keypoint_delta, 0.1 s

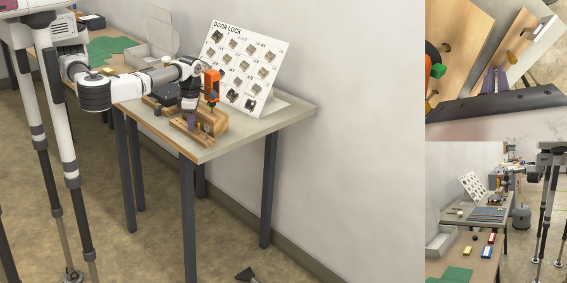R -79 777 1411, -1 100 0, -11 0 -99, 8. Base. Camera 1691, 0 51 86, 100 0 0

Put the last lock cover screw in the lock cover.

R500471500500499492501499508 B500500500
